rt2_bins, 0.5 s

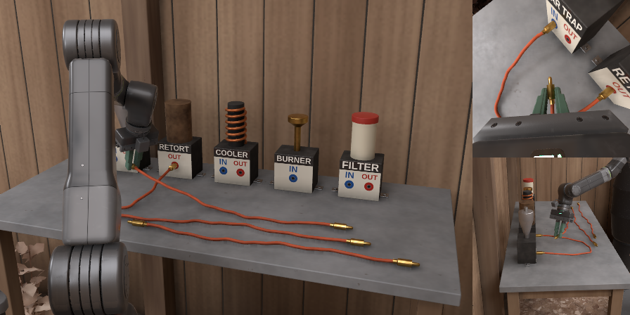R 480 500 74, 4 38 -92, 99 -12 0, 14. Base. Camera -312 -729 589, 66 68 -33, 71 -70 -1

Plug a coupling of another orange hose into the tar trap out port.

0 125 180 125 128 128 54 255 128 128 128
